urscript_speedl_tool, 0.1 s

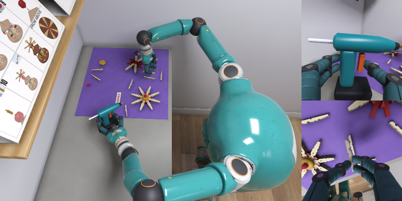R -7 990 887, 14 99 -4, 42 -3 91, 2, tips 0 -10 145, 12 9 146, -12 10 147. L -217 952 561, -52 8 85, 85 2 52, 46, tips 0 32 146, 12 -31 147, -12 -31 147. Base. Camera 1067, -1 82 57, 100 1 0

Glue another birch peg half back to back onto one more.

speedl(in_tool([0.023, 0.063, 0.098, 0.03, -0.05, -0.11]), a=5) # right
rq_move(255) # right
set_thumb([0.000, 0.000, 0.000]) # right
set_index([0.000, 0.000, 0.000]) # right
set_middle([0.000, 0.000, 0.000]) # right
speedl(in_tool([0.000, 0.000, 0.000, 0.00, 0.00, 0.00]), a=5) # left
rq_move(192) # left
set_thumb([0.000, 0.000, 0.000]) # left
set_index([0.000, 0.000, 0.000]) # left
set_middle([0.000, 0.000, 0.000]) # left
set_base([0.000, 0.000, 0.00])
